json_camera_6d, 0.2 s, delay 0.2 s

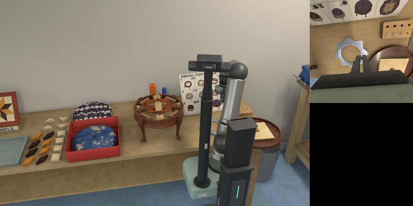R 460 -12 1955, 4 85 53, 99 -11 10, 8. Base. Camera 1224, -5 -84 -53
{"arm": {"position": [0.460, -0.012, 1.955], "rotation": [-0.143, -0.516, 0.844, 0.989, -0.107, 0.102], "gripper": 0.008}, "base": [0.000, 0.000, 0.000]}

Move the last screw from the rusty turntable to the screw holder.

{"arm": {"position": [0.555, -0.009, 1.996], "rotation": [-0.143, -0.519, 0.843, 0.989, -0.110, 0.100], "gripper": 0.000}, "base": [0.000, 0.000, 0.000]}
